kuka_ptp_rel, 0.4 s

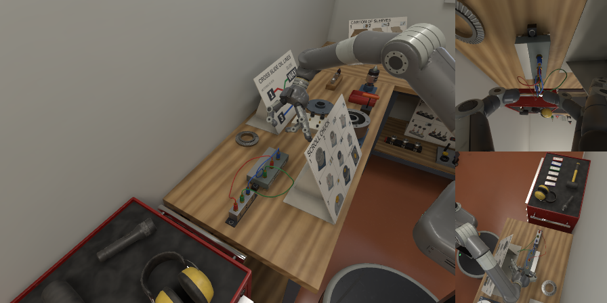R joints -7 50 -23 72 -94 -102 -8, 695 92 174, -12 62 -77, -98 -19 0, 40, tips 0 -32 157, 30 119 162, 0 31 160, -30 124 157. Torso joints 787. Camera 156 743 783, 61 -44 -66, -61 -79 -4

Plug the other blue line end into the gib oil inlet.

PTP_REL {A1 -2.38, A2 -4.54, A3 -2.16, A4 -2.61, A5 -1.81, A6 1.87, A7 11.81}
GRIP(48.6)
SET_thumb({thumb_x 0.0, thumb_y -3.1, thumb_z 1.4})
SET_index({index_x 0.0, index_y 0.9, index_z -1.2})
SET_middle({middle_x 0.0, middle_y 4.1, middle_z 0.6})
